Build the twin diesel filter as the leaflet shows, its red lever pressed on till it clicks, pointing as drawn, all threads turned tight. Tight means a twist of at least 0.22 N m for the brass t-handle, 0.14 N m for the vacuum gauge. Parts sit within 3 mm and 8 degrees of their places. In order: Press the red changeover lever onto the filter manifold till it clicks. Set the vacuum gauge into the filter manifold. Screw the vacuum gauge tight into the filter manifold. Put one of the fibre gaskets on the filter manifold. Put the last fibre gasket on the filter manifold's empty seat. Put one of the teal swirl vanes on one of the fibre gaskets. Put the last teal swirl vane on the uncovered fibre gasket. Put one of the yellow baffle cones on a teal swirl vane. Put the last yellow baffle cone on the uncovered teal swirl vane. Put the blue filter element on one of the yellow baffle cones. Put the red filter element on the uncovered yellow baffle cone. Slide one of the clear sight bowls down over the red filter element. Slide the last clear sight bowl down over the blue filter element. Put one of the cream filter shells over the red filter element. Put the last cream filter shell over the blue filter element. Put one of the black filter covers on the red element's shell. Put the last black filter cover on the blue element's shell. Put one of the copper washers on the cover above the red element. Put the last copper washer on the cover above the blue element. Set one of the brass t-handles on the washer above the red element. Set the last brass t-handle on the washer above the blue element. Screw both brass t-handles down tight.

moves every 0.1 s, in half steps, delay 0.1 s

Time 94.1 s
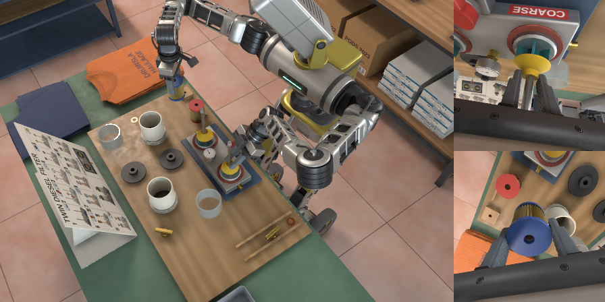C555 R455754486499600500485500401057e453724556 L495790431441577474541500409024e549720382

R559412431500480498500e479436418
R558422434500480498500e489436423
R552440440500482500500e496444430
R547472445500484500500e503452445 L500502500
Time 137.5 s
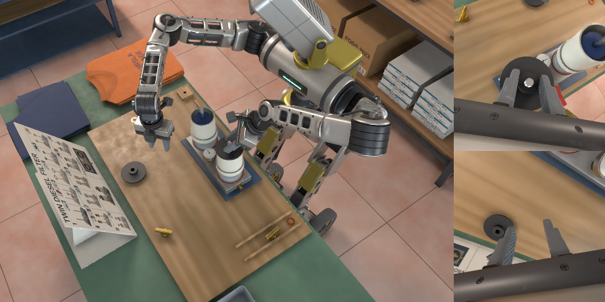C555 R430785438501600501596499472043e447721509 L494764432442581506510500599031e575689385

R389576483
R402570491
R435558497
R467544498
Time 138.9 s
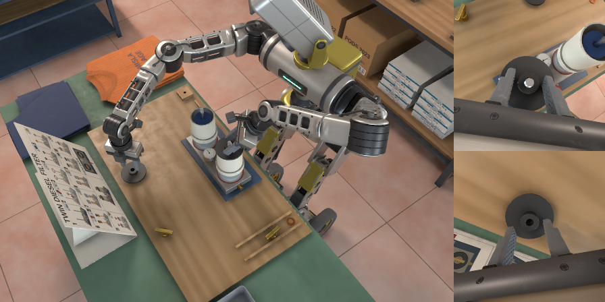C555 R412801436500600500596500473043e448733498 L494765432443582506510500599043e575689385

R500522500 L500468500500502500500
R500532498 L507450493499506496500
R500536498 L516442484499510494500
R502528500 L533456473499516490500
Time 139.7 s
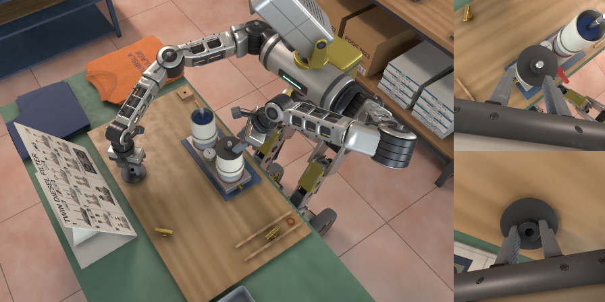C555 R412809436500600500596500473030e449738496 L505756423455588514529500596043e591696377

R500502500500500500492 L565578445489534477497
L567580442487534478500
R500500500 L567580442487534480497
R498488500 L569580442487534480500e531536488
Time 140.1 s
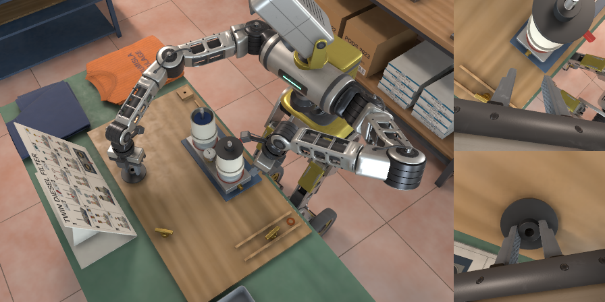C555 R412809436500600500596500473030e449738496 L521775409476596515554500584038e599708371

R498472500 L569578442485534480500
R500444500e499466510 L569576442483534482500
R508424503e496452517 L569576442481534482500e527546490
R534418513 L563572447482532484500e529556490
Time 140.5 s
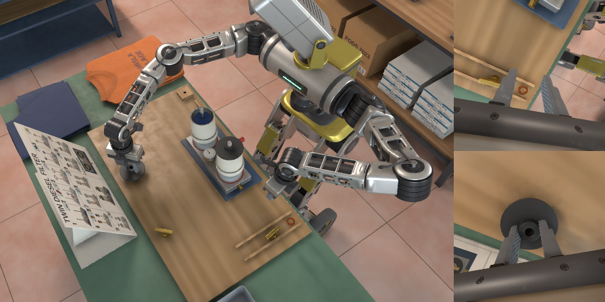C555 R412798436500600500596500473030e448731498 L536791397493599508574500568038e605716369

R560424528 L552566454484526488500e529556492
R580420536 L534550471489518493500e520542495
R588416538 L518534485494510497500e512530496
R590414540 L507518493e500518500
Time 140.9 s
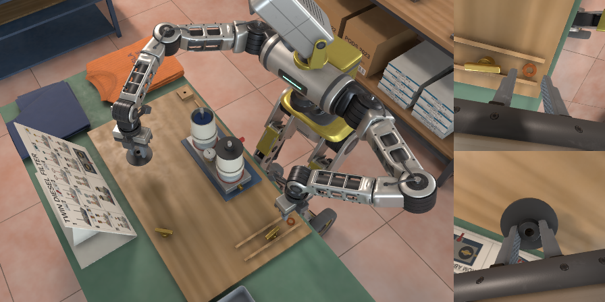C555 R425783442499600500596501473030e446720513 L544802391499600501582500557038e610726368

R590414540 L502504498498500498500e502506498
R592412540 L500498500e500500498
R592410540
R588412538
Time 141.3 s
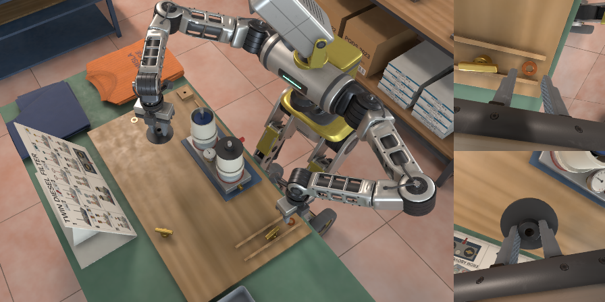C555 R447762452499600499596501473030e448710525 L545803390500600500583500556038e610726368

R586414537
R580428536
R573452532 L500500500
R567490529
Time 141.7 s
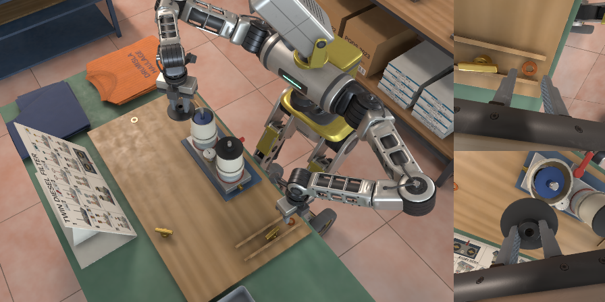C555 R462748459499600500596501473030e451704530 L545803390500600500583500556038e610726368

R560520524e506496517
R543532516
R524530511
R509518505
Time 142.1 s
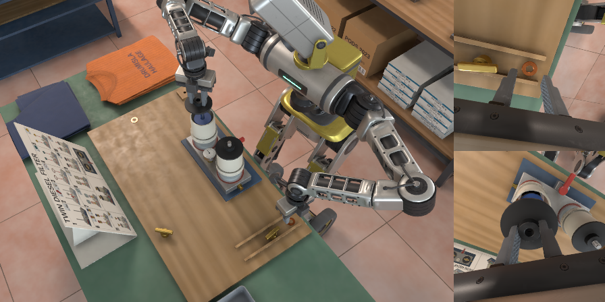C555 R473752464499600500596501473030e451705533 L545804390500600500583500556038e610727368

R502506502
hold
hold
R500504498 L500512500
R500508498 L502524502
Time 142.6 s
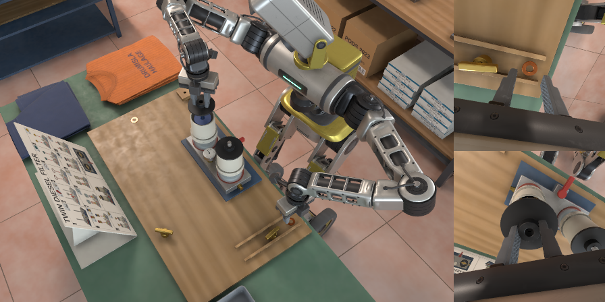C555 R474754464500600500596500473030e451705533 L545804390500600500583500556038e610727368

R500512500 L502534500
R500516500 L500540500
R500522500 L500532500
R500528500 L500518500500500500484
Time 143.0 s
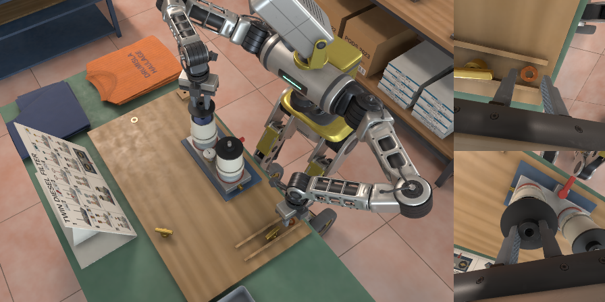C555 R474757464500600500596500473030e451707532 L545812390500600500583500556038e608730367

R500536500 L500508500e496494499
R500540500 Le496492499
R500534500
R500522500
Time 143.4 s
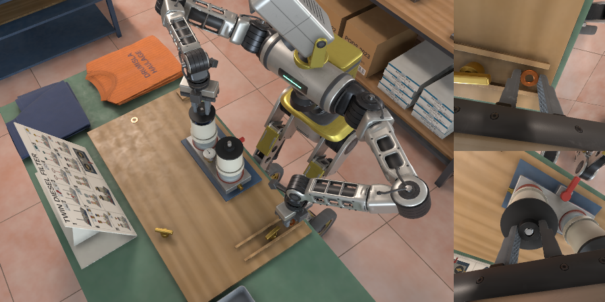C555 R474765464500600500596500473030e449709532 L545812390500600500583500556027e607729367

R500510498 L502504500500500500494
L502502500
L502490500
L502472500
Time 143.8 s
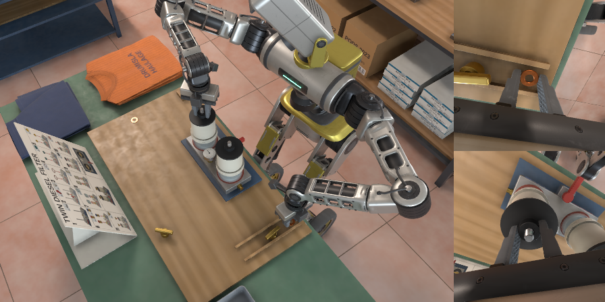C555 R474766464500600500596500473030e449710532 L545812390500600500583500556027e608729367

L496446503500504500500
L487428510500508500500
L468420529500516500500
L446420548500526500500
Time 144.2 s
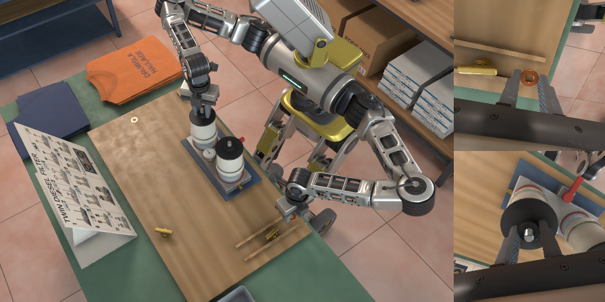C555 R474766464500600500596500473030e449710532 L543800392500600500585500553027e607724368

L435418555500532498500e418446503
L431414558502534498500e415440512
L431410560502536500500e418444519
L431410560500536502500e421448525
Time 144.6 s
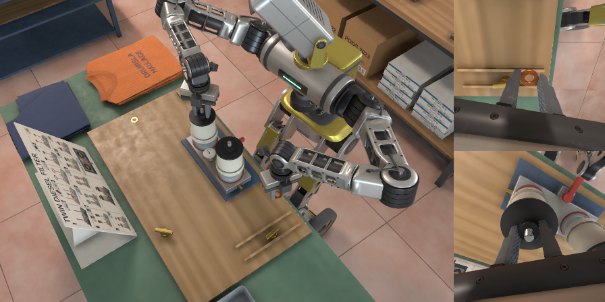C555 R474766464500600500596500473030e449710532 L527779405500600500596500527027e589712370

L433412558500534500500e423452531
L433412558500534500500e424456537
L433412556502534500500e429458540
L437414555500534500500
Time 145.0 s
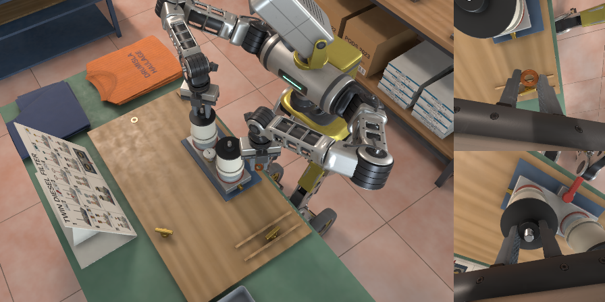C555 R474766464500600500596500473030e449710532 L513759418501600500600499502027e572702377

L442432550500532500500
L446456546500528502500
L449494541500524502500
L457526536500520500500
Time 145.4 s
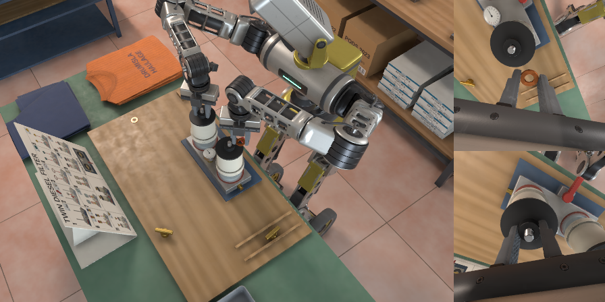C555 R474766464500600500596500473030e449710532 L502749427500600500598500482027e559698386

L471540524500514500500
L484536512500508502500
L495522505
hold
